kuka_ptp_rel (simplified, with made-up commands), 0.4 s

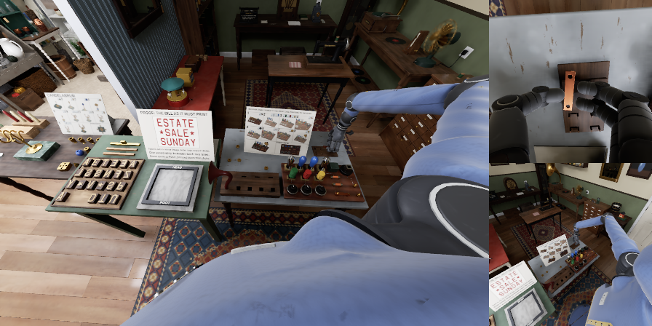R joints 79 71 -116 70 -54 8 -59, 621 -840 20, 0 0 -100, -87 49 0, 19, tips 0 -21 158, 15 20 160, -15 20 160. Torso joints 854. Base. Head -20 54. Camera 123 -36 883, 54 -19 -82, -34 -94 -1

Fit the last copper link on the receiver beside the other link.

PTP_REL {A1 -0.54, A2 -0.23, A3 0.09, A4 -0.31, A5 0.42, A6 0.10, A7 0.03}
GRIP(19.8)
SET_thumb({thumb_x 0.0, thumb_y -1.3, thumb_z 0.7})
SET_index({index_x 0.0, index_y 1.0, index_z 0.8})
